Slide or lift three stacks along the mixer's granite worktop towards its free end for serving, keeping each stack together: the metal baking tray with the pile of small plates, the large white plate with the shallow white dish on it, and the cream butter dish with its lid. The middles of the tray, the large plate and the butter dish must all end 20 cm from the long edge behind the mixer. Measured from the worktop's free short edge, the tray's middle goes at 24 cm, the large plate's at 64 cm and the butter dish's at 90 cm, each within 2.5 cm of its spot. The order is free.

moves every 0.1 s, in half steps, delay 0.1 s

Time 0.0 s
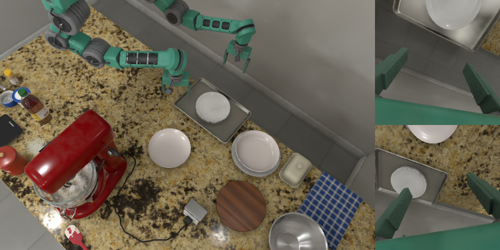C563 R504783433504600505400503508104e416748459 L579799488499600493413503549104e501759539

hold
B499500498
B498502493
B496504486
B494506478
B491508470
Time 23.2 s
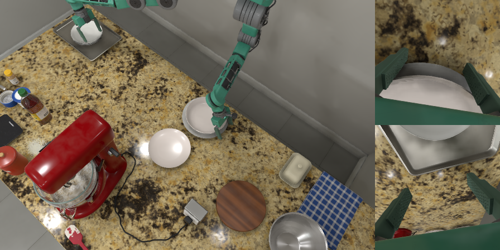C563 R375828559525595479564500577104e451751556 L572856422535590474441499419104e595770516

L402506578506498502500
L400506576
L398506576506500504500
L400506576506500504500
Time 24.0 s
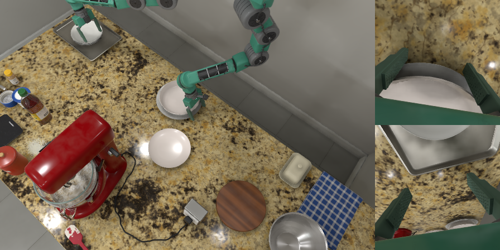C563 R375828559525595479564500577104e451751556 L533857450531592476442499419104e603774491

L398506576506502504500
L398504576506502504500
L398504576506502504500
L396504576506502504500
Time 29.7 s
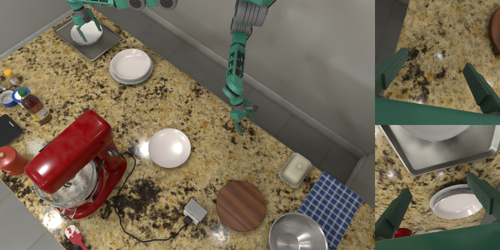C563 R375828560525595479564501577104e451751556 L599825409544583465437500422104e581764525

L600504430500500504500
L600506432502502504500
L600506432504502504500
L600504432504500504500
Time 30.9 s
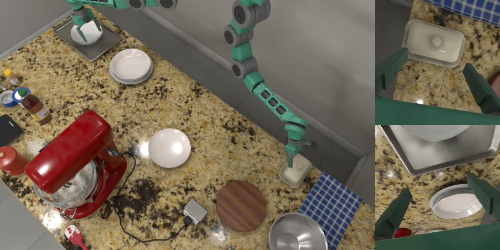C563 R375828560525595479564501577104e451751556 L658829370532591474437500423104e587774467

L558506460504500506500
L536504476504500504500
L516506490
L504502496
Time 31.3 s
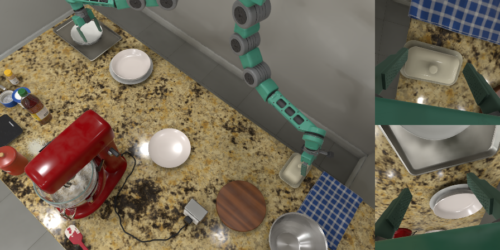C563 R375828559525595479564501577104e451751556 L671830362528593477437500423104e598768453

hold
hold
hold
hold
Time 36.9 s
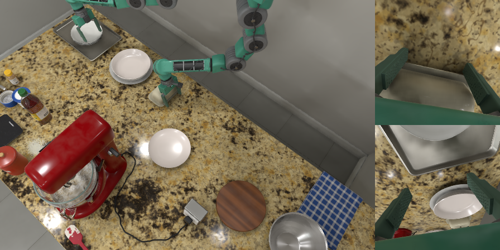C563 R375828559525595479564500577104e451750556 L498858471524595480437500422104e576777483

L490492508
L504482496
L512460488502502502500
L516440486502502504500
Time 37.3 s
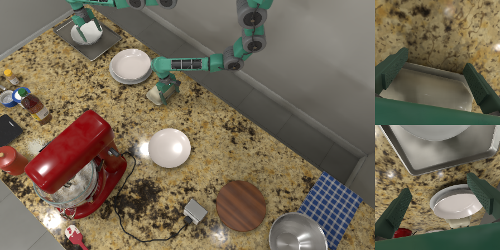C563 R375828560525595479564501577104e451750556 L497856472524595480437500423104e574777483

L512418490504500506500
L510408494506500506500
L506406494506500506500
L504418494504500506500
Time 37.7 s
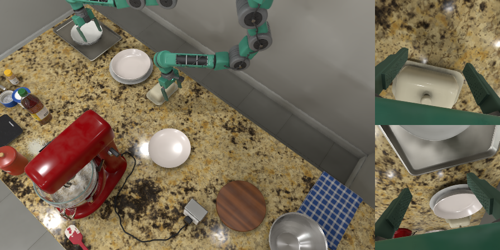C563 R375828560525595479564500577104e450750556 L499842470520596483436500423104e580775483

L504442496504500504500
L502464498
L502484500
L500494500
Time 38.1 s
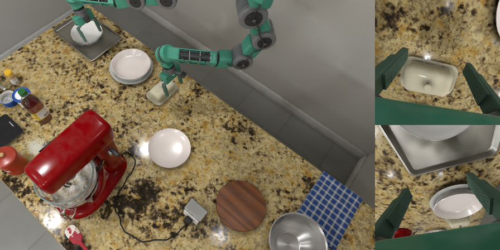C563 R375828559525595479564500577104e450750556 L500828469517597486436500423104e583773483

hold
hold
hold
hold
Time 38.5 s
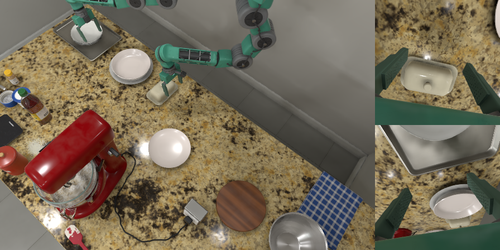C563 R375828560525595479564500577104e451750556 L500828469517597486436500423104e583773483

hold
hold
hold
hold
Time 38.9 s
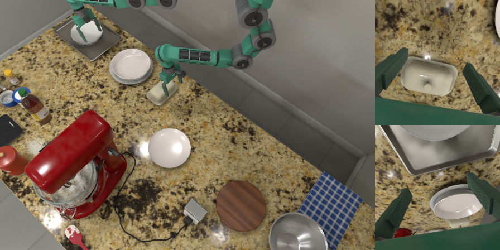C563 R375828560525595479564500577104e451750556 L500828469517597486436500423104e583773483

done
